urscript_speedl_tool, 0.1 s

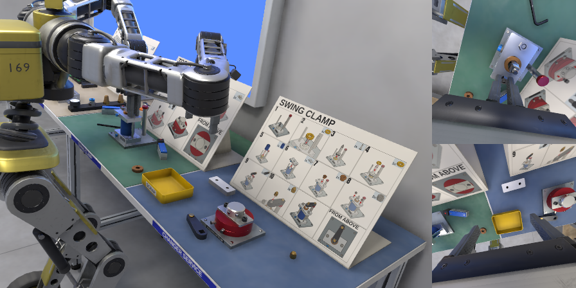R 4 371 1001, 0 100 0, 59 0 -81, 108. L -220 452 1229, 0 100 0, 63 0 78, 13. Base. Camera 567, 5 40 92, 99 -12 0

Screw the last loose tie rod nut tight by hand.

speedl(in_tool([0.000, 0.000, 0.000, 0.00, 0.00, 0.00]), a=5) # right
rq_move(5) # right
speedl(in_tool([0.000, 0.000, 0.000, 0.00, 0.00, 0.00]), a=5) # left
rq_move(255) # left
set_base([0.000, 0.000, 0.00])
